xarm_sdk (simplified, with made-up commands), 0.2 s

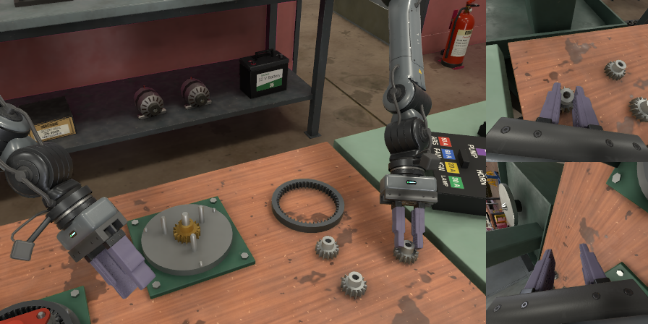R 496 -267 129, 62 41 -67, -48 -48 -73, 42. L 528 225 35, 70 -40 -59, -49 -87 0, 23. Base. Camera 944 -291 658, -74 32 -60, 40 92 0
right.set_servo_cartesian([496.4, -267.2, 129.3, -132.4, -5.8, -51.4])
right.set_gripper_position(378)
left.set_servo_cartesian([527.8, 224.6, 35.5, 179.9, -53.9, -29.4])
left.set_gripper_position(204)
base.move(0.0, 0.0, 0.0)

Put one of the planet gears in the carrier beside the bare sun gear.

right.set_servo_cartesian([496.5, -267.2, 129.3, -132.9, -9.3, -48.4])
left.set_servo_cartesian([527.8, 224.6, 43.5, 179.8, -53.7, -29.2])
left.set_gripper_position(168)
base.move(0.0, 0.1, 0.0)
